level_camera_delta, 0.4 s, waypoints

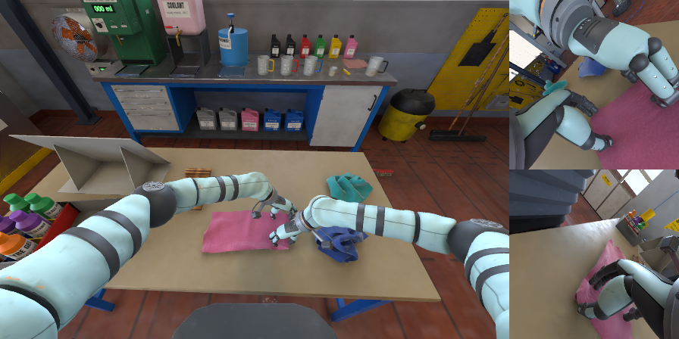R 95 639 270, 0 100 0, -100 0 -4, 35, tips 12 16 104, 18 63 105, 3 63 105. L 98 636 365, 0 100 0, -100 0 -3, 47, tips 13 -12 105, 17 -70 106, 3 -73 105. Base. Head 0 45. Camera 1504, 0 72 69, 100 0 0

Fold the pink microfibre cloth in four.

R500502500500500500499t500500500i500500500m500500500 L495501500500500500493t500497500i500504500m500504500 B500500500
